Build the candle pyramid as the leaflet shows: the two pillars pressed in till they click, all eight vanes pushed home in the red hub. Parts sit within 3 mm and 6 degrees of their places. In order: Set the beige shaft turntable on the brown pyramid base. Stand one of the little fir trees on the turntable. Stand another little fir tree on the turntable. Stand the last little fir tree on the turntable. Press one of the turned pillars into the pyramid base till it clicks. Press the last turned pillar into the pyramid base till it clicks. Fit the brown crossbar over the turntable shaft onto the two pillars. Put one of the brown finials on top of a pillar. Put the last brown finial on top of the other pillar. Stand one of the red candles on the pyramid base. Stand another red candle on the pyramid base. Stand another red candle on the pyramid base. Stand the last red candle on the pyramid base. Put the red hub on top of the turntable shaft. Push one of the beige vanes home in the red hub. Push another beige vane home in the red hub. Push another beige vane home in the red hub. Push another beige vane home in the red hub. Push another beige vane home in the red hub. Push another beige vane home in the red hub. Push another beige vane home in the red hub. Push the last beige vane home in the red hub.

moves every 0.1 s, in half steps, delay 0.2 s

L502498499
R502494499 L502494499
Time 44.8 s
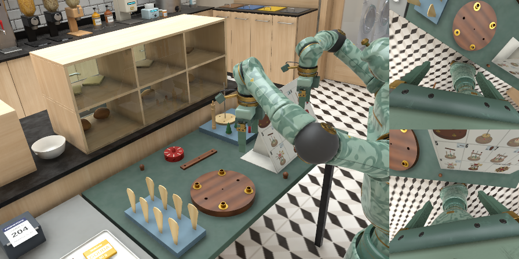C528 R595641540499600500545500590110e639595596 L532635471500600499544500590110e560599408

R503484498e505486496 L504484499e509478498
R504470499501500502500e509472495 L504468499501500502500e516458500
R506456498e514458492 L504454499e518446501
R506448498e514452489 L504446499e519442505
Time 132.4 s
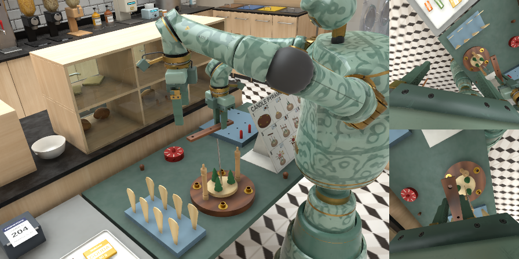C528 R513647525499600500559501420027e537591592 L485596449500600500509500600110e542556408

R507498489498500501500
R512498480
R519500472
R522502470
R518504475
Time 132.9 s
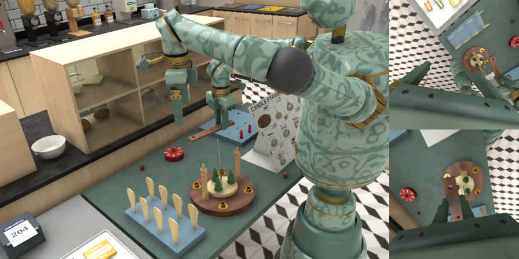C528 R515647523498600499559501420027e537591591 L485596449500600500509500600110e542556407

R513504482
R508508491
R505512496
R502514499
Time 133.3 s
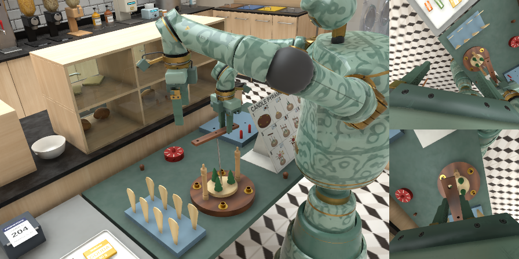C528 R518648518498600499559501420027e535592587 L485596449500600500509500600110e542556407

R502514499
R502512499
R503510500
R501506502
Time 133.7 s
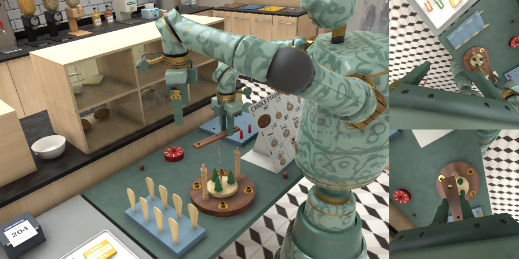C528 R518651517498600499559500420027e535594587 L485596449500600500509500600110e542556407

hold
R500500500
hold
R502502499
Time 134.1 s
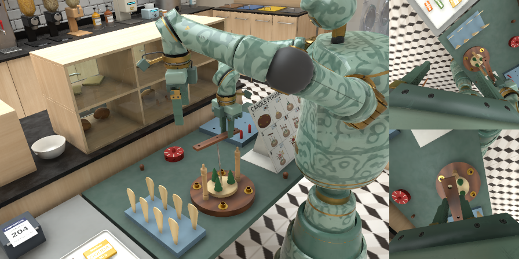C528 R518652517498600499559501420027e535595587 L485596449500600500509500600110e542556407

R503510498
R506522495
R509536493
R511544491
R509542493
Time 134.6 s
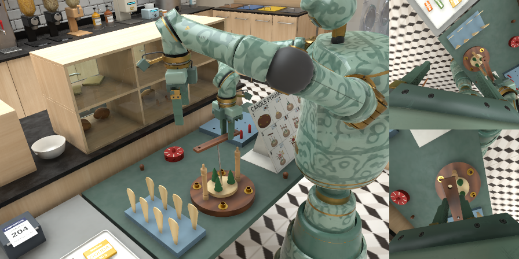C528 R519655517498600499559501420027e535597586 L485596449500600500509500600110e542556407

R508534494e501532494
R505520496e500522497
hold
R502500499
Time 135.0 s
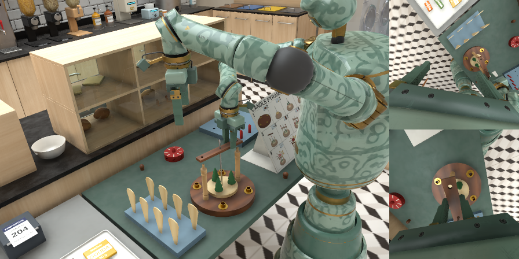C528 R521664515498600499559501420027e535604585 L485596449500600500509500600110e542556407

hold
hold
R500502500
R502508499
R503510500
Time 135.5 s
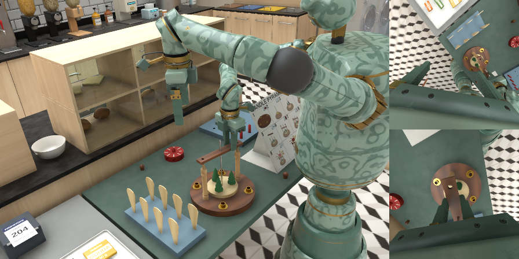C528 R521664515498600499559501420027e535604585 L485596449500600500509500600110e542556408

R503512500
R500514500
R500516500
hold
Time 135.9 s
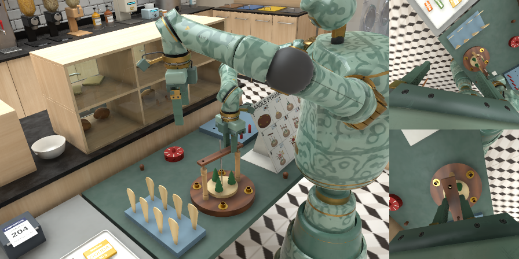C528 R521667515498600499559501420027e535605585 L485596449500600500509500600110e542556408

hold
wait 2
R500506500
R500512500
R500514500
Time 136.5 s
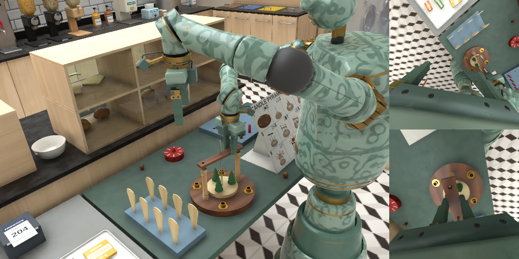C528 R521669515498600499559501420027e535606585 L485596449500600500509500600110e542556408

R500514500
hold
hold
hold
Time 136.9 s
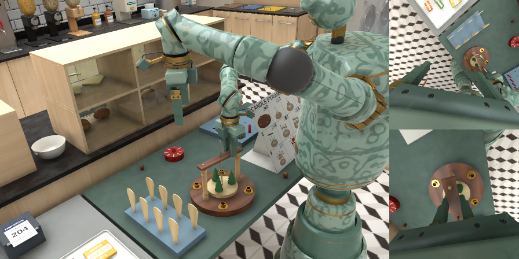C528 R521672515498600499560501420027e535608584 L485596449500600500509500600110e542556408

R502500499500500500519
hold
hold
hold
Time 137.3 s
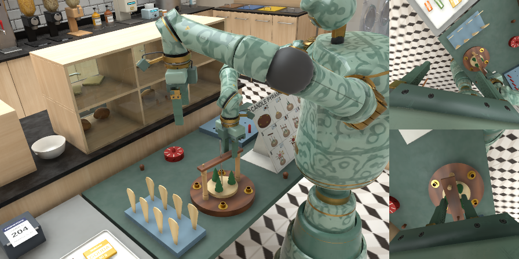C528 R521672515498600500560501420046e535608584 L485596449500600500509500600110e542556408

R501498502
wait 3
R500492500 L503498500500500500460
R500484500 L503498500500500500460
R502474499 L502500499500500500460
R501468502 L502502503500502500472
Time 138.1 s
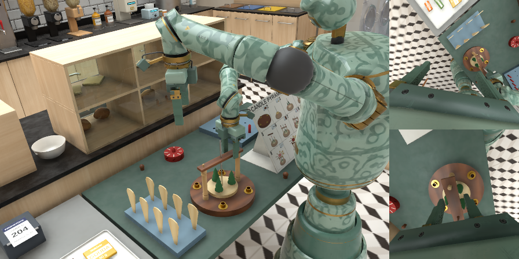C528 R521672515498600499560501420046e535608584 L485596449500600500509500600105e542556408

R501464504501492502500 L508512517503506500500
R499462511502482503500 L518526532504514499500
R498460527502472506500 L530544550507522499500
R495462545503464507500 L540558566509530498500
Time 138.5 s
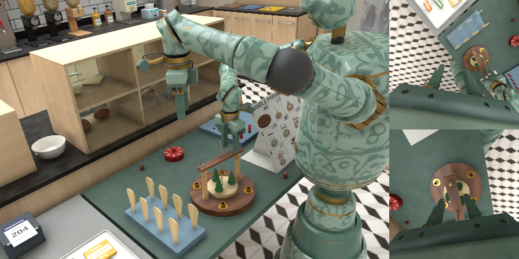C528 R521664515497600500562501422046e535602585 L486598452500600501512499599046e542557407

R495470558506462508500 L547566575510534500500
R493478565506464508500 L551570577512536498500
R493484565508464507500 L555572572513536500500
R493488565508462507500 L556572570513536500500
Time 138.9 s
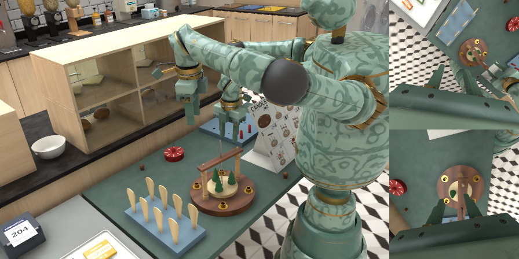C528 R520658523493600501578506437046e537596592 L493609463502600505531494595046e539562406

R493488565508462507500 L559572568514536502500
R494488566508464507500 L561572567512536503500
R494488566511464507500 L561572564512536503500
R493486565511464507500 L564574564512536503500
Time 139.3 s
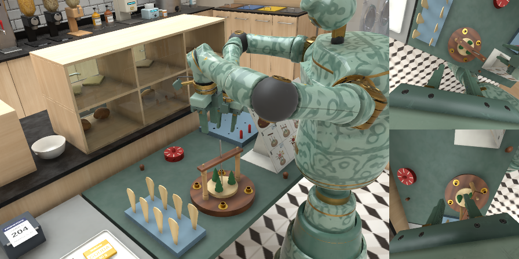C528 R518655538486599503592514464046e544589606 L506626479504599514557486581046e534574406

R493486565511464507500 L566574560514534504500
R493486565511464504500 L566572557514534504500
R493486565512464506500 L568572556514536504500
R493484565512466506500 L569574555515536506500
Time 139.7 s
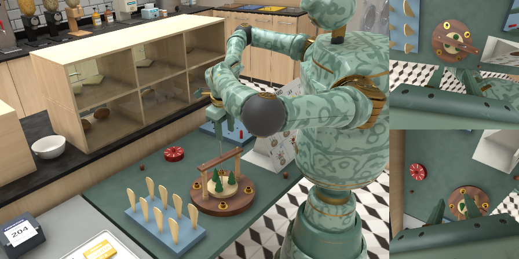C528 R517652552480598506597520491046e552584616 L519641492506598521575482563046e529584411

R493484565512466506500 L570574552515534509500
R494484563514464504500 L573574549515534509500
R494484563514464504500 L573574547513534507500
R493484565514466504500 L575576545515534509500
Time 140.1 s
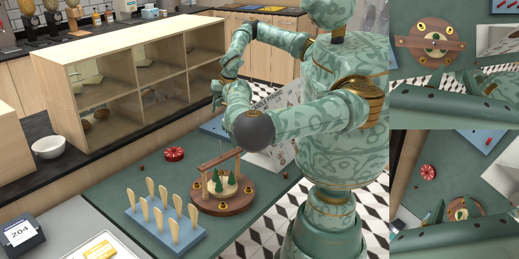C528 R516650564475597508596524514046e559582622 L532655502507596528588481543046e526594415

R494482566515466503500 L576576544515534509500
R493482565517466505500 L577574541514534512500
R494482563517464505500 L577574538514532512500
R494482563517466505500 L578576537514532512500
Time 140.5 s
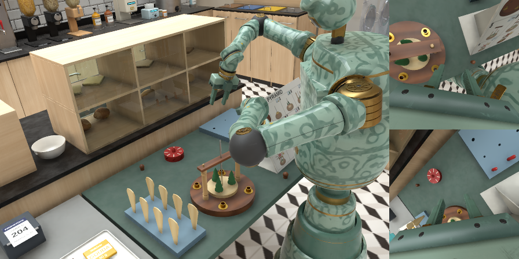C528 R514646577470595510588524541046e569580630 L547670512510593535597483518046e524610423

R494480563518466503500 L577576533514532512500
R493482559517468502500 L557556523512524508500
R496488537511480501500 L527528509507512505500
R498494514 L506508501
